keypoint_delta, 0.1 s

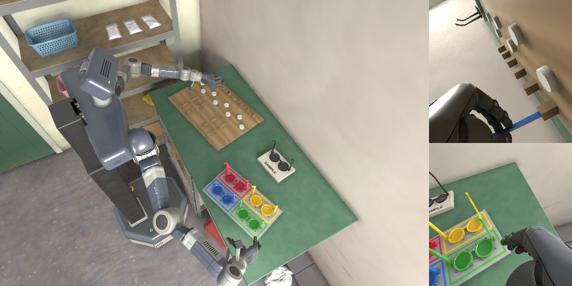R 116 1148 281, -22 67 71, 96 26 5, 96, tips 15 -12 123, 21 106 124, 4 106 125, -13 107 122, -28 104 102. L 50 1177 1250, 84 22 49, -51 0 86, 2, tips 15 -36 124, 24 -53 126, 6 -54 125, -10 -40 63, -21 -39 57. Base. Camera 1274, 0 83 55, 100 0 0

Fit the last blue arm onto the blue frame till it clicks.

R500500500t500500500 L500489500502500497498500505t500497499i499503499m500501500r500500500l500500501 B500500500
